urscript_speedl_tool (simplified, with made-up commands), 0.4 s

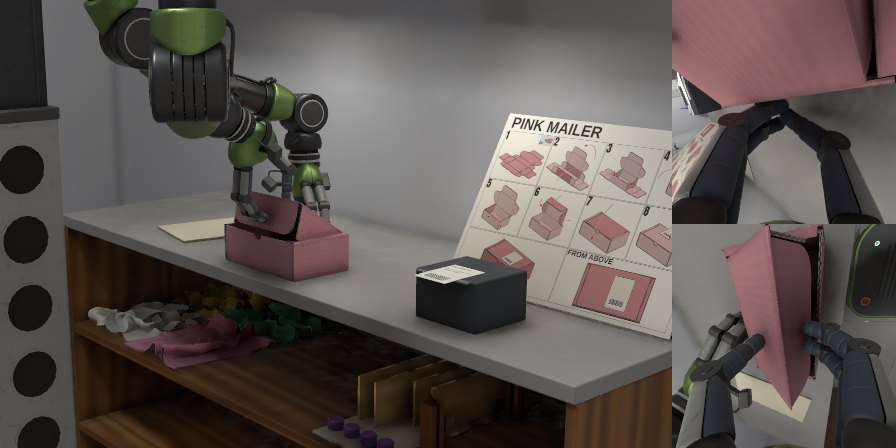R -111 366 1817, 26 94 22, -73 34 -60, 41, tips 0 -30 146, 12 29 147, -12 29 147. L -34 437 1896, 18 71 -68, -18 71 69, 0, tips 0 4 145, 12 -4 146, -12 -5 146. Base. Camera 476, 0 21 98, 100 0 0

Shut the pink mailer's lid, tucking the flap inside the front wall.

right: speedl(in_tool([0.000, 0.026, 0.011, 0.15, -0.01, 0.00]), a=5)
right: rq_move(198)
right: set_thumb([0.000, 0.004, -0.002])
right: set_index([0.000, 0.000, 0.000])
right: set_middle([0.000, -0.002, -0.001])
left: speedl(in_tool([0.000, 0.000, 0.000, 0.00, 0.00, 0.00]), a=5)
left: rq_move(255)
left: set_thumb([0.000, 0.000, 0.000])
left: set_index([0.000, 0.000, 0.003])
left: set_middle([0.000, 0.000, 0.000])
set_base([0.000, 0.000, 0.000])
